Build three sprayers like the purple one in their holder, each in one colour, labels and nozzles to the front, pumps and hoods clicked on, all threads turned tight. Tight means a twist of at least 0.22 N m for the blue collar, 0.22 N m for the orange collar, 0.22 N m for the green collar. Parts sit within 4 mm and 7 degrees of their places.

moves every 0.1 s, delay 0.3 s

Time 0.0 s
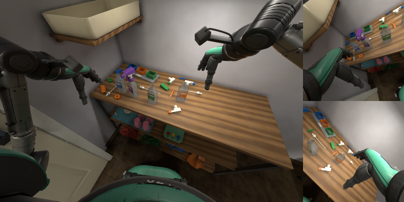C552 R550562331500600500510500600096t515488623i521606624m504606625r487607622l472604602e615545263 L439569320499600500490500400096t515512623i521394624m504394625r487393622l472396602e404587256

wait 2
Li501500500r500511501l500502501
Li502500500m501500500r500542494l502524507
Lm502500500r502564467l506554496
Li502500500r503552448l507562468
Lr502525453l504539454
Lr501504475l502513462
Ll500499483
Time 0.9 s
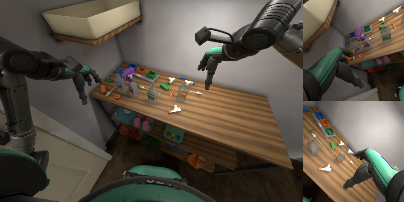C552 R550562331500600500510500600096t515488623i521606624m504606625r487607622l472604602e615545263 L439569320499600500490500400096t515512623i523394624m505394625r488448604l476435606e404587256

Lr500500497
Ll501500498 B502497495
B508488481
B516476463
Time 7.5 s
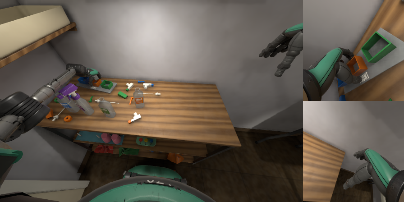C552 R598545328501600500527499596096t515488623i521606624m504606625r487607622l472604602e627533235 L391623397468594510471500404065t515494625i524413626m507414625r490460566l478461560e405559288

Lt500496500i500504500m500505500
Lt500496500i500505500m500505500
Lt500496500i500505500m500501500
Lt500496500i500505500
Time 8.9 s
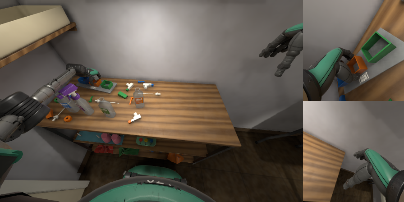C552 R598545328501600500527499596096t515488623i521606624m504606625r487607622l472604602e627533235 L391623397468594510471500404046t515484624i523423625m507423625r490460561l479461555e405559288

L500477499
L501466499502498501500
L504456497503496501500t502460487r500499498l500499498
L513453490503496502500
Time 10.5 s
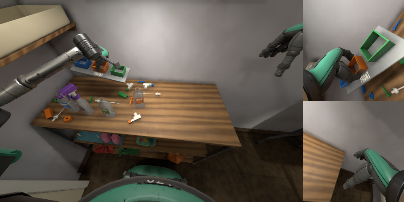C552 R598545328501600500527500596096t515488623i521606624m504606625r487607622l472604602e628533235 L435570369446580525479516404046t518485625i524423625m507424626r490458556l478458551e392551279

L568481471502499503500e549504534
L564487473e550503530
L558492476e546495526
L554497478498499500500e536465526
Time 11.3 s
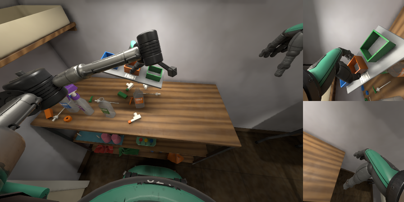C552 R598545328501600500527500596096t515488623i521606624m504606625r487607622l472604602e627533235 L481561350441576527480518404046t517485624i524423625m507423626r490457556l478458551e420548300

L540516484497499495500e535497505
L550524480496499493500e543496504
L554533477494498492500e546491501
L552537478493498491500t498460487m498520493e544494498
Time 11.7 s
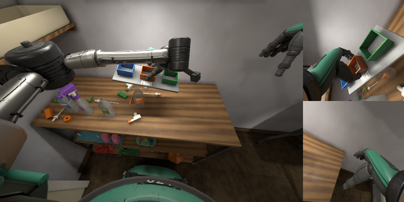C552 R598545328501600500527500596096t515488623i521606624m504606625r487607622l472604602e627533235 L500567343445581522482515403046t519485625i524423625m507424626r490457556l478458551e437533306

L546545479493498491500e538510496
L540551480494498491500e532526494
L531550484495498492500e524530493
L524545488495499493500e516532491
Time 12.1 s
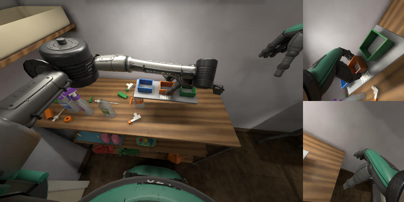C552 R598545328501600500527500596096t515488623i521606624m504606625r487607622l472604602e627533235 L521584335455588513486508401046t519485625i524423625m506424626r490457556l478458551e455534306

L516538491496500494500e508537490
L511532493498500495500e503539489
L506529495499500497500e501534489
L504527497499500498500e502524491
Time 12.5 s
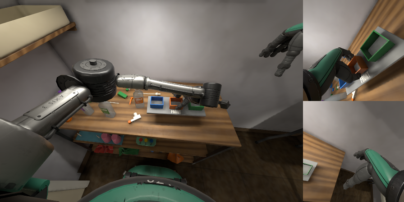C552 R598545328501600500527500596096t515488623i521606624m504606625r487607622l472604602e627533235 L533605329463593505489501401046t518485625i524423625m506424626r490457556l478458551e463548302

L502515498e501511495
L501503499t499460487m500520493e500503499
L501496499e500499500
Le500498501
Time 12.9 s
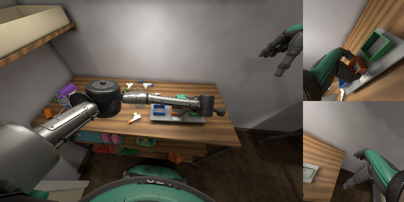C552 R598545328501600500527500596096t515488623i521606624m504606625r487607622l472604602e627533235 L535617328466594504489500401046t518485625i524423625m506424626r490457556l478458551e463558299

hold
hold
hold
hold
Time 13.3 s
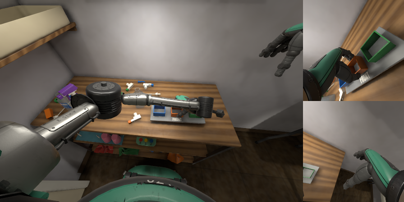C552 R598545328501600500527500596096t515488623i521606624m504606625r487607622l472604602e627533235 L535617328466594504489500401046t517485625i524423625m507424626r490457556l478458551e463558299

L500495499
hold
L500495499
hold
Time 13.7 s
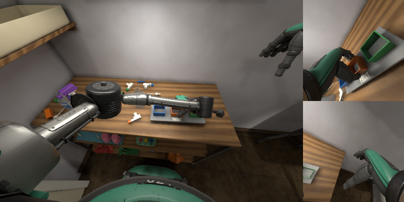C552 R598545328501600500527500596096t515488623i521606624m504606625r487607622l472604602e627533235 L535616328466594504489500401046t517485625i524423625m507424626r490457556l478458551e463558299

hold
L501502498500501502500e502506496
L501509498500502503500e504512493
L501511498500502503500
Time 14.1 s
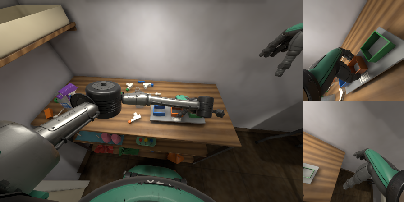C552 R598545328501600500527500596096t515488623i521606624m504606625r487607622l472604602e627533235 L535616328466594504489500401046t517485625i524423625m507424626r490457556l478458551e463558299

L501506499
L501501499
L500498499
hold
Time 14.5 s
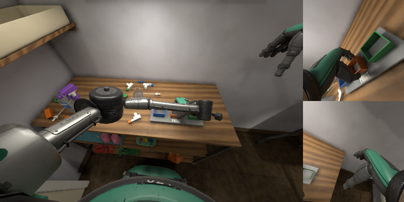C552 R598545328501600500527500596096t515488623i521606624m504606625r487607622l472604602e627533235 L535621328463593505487500401046t517485625i524423625m507424626r490457556l478458551e465562297

hold
L500499499t499469492i499516497m499516495
Lt499489499i500505500m500505499
Lt500501500i500499500m500499500
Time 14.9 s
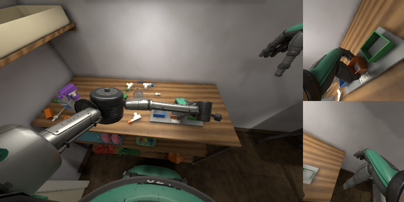C552 R598545328501600500527500596096t515488623i521606624m504606625r487607622l472604602e627533235 L535622328463593505487500401046t517485625i524423625m507424626r490457556l478458551e465562297

Lt500501500m500499500
Lt500501500i499498500m500499500
Lt500502500i500498500m500498500
Lt500506500i500495500m500495500r500501501l500501501
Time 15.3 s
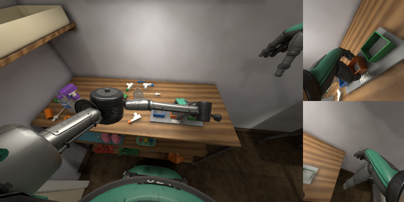C552 R598545328501600500527499596096t515488623i521606624m504606625r487607622l472604602e627533235 L535622328463593505487500401050t517487625i524421626m507422626r490457556l478458551e465562297

Lt499509499i500490500m500490499r500503503
Lt499509500i500488500m500489499r500502506l500501504
Lt499506500i500493500m499493500r500501504l501503505
Lt499502500i500498500m499497500r500500503l501502506
Lr500500502l501501504
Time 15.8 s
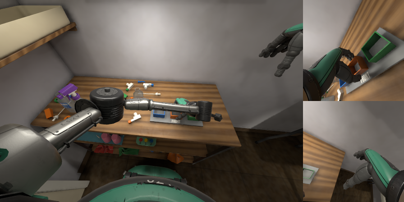C552 R598545328501600500527500596096t515488623i521606624m504606625r487607622l472604602e627533235 L535621328463593505487500401065t516494624i524413626m507414626r490459558l478459551e465562297

Lr500500502l500499503
Lr500500502l501500502
Lr500500502
Lr500500502
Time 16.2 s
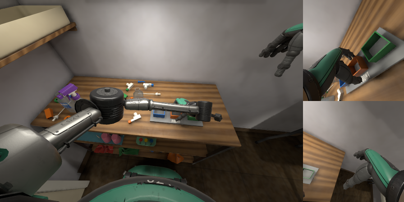C552 R598545328501600500527499596096t515488623i521606624m504606625r487607622l472604602e627533235 L535622328463593505487500401073t515497624i524409626m506409626r490460563l478461558e465562297

Lr500500502
hold
hold
hold
L500500501
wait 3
L502485499500500499500t500496500i500503500m500504500
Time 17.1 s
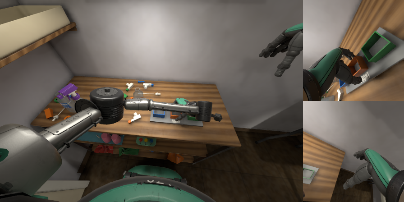C552 R598545328501600500527499596096t515488623i521606624m504606625r487607622l472604602e627533235 L535622328463593505487500401073t515497624i524409626m506409626r490460566l479461559e465562297

L504471500t500493500i500506500m500507500
L502465501499502496500t500488500i500510500m500512500
L495468502497503493500t500488500i500510500m500512500
L478467507494506487500t500490500i500510500m500505500
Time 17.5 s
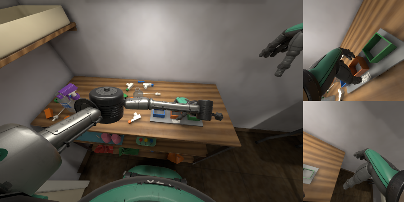C552 R598545328501600500527499596096t515488623i521606624m504606625r487607622l472604602e627533235 L536618328464593505487500401069t515495624i524411626m506411626r490460566l479461559e465562297

L461463513492509481500t499497500i500505500m500505500e425491511
L446464518491510478500t499498500i500504500e407492502
L438468521492510479500t500496499i499504499m500505499e405493489
L434473522494509483500t502479496i499512498m500511497r500500498l500499498e412493478
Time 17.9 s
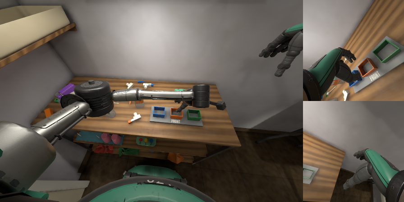C552 R598545328500600500527499596096t515488623i521606624m504606625r487607622l472604602e627533235 L529603331480598501478497402044t515482624i524423626m506422626r490460566l479461559e446557302

L435475523496508487500t500496499i500503499m500503499r500500501l500499500e424488472
L437477523499505493500t500504501i500497501m500497501r500500501l500500501e439485472
L440479522502502498500t499511502e453483474
L450486517504500502500
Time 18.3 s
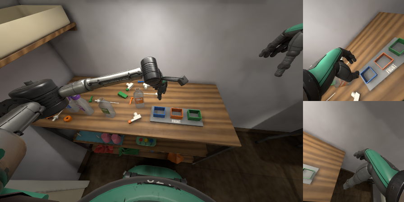C552 R598545328500600500527499596096t515488623i521606624m504606625r487607622l472604602e628533235 L504591339505600494465496407023t516470622i523432624m506432624r490460565l479461558e411554295

L462494513504498505500i500499500
L476507508504498505500
L486514505503498504500
L494513501502499503500
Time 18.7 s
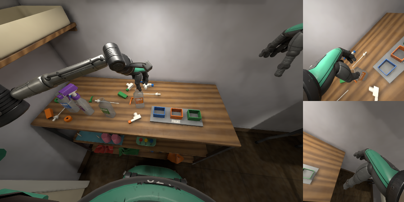C552 R598545328501600500527499596096t515488623i521606624m504606625r487607622l472604602e628533235 L485585346505600498463500407040t515480624i523426626m506426626r490460566l479461560e398549287

L498505500
hold
hold
L500506500
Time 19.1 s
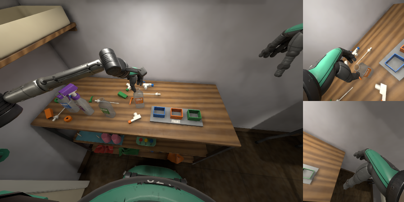C552 R598545328501600500527499596096t515488623i521606624m504606625r487607622l472604602e627533235 L479589348500600501465501406040t515481624i523425626m506425626r490460566l479461560e395549284

L499512501
L499515501
L499513501
L500508500
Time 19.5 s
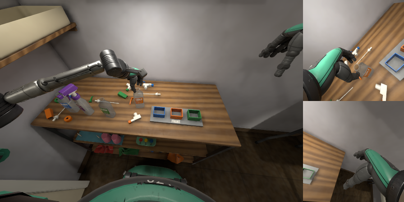C552 R598545328501600500527499596096t515488623i521606624m504606625r487607622l472604602e627533235 L479591348500600501465501406040t515481624i523425626m506425626r490460566l479461560e395550284

hold
hold
Lt500497500i500504500m500503500
Lt500495500i500506500m500506500
